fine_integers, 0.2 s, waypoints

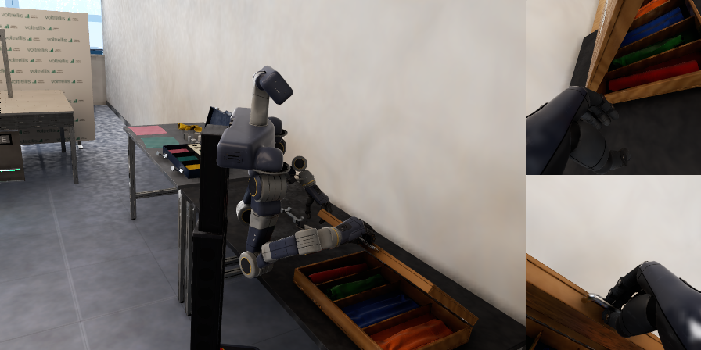R 399 -232 1158, 66 40 -64, 55 33 77, 3, tips 15 37 124, 21 56 126, 4 55 125, -13 56 122, -27 59 109. L 294 152 1030, -1 -1 -100, -84 54 0, 44, tips 15 -17 125, 21 -76 125, 4 -76 125, -12 -77 122, -28 -79 109. Base. Camera 69 -1440 1799, 0 94 -35, 100 4 8
39939,-23224,115771,12348,21977,10288,335,1524,3733,12401,2087,5602,12579,389,5535,12492,-1281,5634,12165,-2748,5865,10930,29423,15159,102967,14985,-27498,29,4426,1473,-1684,12468,2088,-7622,12533,388,-7598,12504,-1235,-7674,12167,-2778,-7860,10935,0,0,0

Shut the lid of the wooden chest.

38831,-23869,114228,12426,22062,10232,0,1513,4212,12360,2086,5593,12530,390,5483,12568,-1280,5578,12164,-2783,5786,10860,29425,15152,102971,14986,-27499,38,4406,1442,-1633,12470,2085,-7627,12530,391,-7603,12500,-1231,-7679,12163,-2785,-7874,10934,-1,-4,-3
